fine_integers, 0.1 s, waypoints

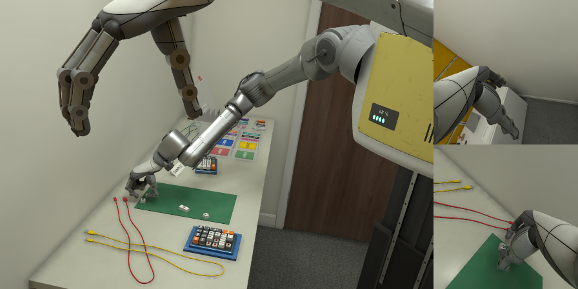R 451 -649 23, -1 1 -100, 86 -51 -2, 15, tips 16 28 122, 18 73 124, 7 47 80, -11 43 71. L 674 36 576, 0 0 -100, -100 0 0, 104, tips 9 10 133, 25 -112 135, 6 -113 135, -11 -113 131. Base. Camera 784 388 697, -47 -79 -39, -87 48 7
45089,-64874,2315,-27201,-15412,97,1523,1602,2843,12235,1761,7306,12364,686,4665,8014,-1072,4325,7085,67399,3551,57582,22224,-22203,-53,10370,877,994,13308,2487,-11243,13485,650,-11259,13530,-1133,-11320,13130,0,0,0

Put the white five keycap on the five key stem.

45033,-64805,1718,-27222,-15339,134,1176,1652,3193,12235,1811,6956,12364,683,4667,8025,-1070,4324,7093,67370,3587,57591,22223,-22204,-30,10370,876,994,13308,2487,-11243,13485,650,-11259,13530,-1134,-11320,13130,13,11,10
